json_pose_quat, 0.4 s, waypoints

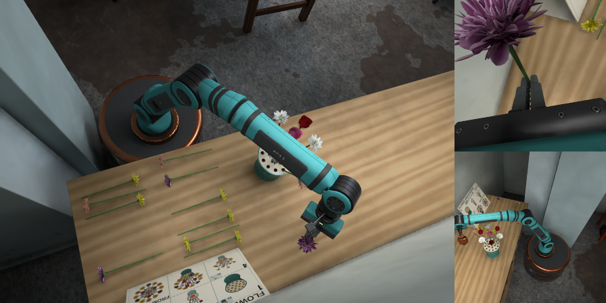R 941 187 1022, 29 -27 -92, -91 -37 -18, 4. Base. Camera 832 -184 1968, -26 28 -92, 51 85 11
{"arm": {"position": [0.941, 0.187, 1.022], "rotation": [0.029, 0.802, -0.563, 0.201], "gripper": 0.004}, "base": [0.000, 0.000, 0.000]}

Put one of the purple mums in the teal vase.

{"arm": {"position": [0.849, 0.305, 1.091], "rotation": [0.195, 0.829, -0.456, 0.260], "gripper": 0.006}}
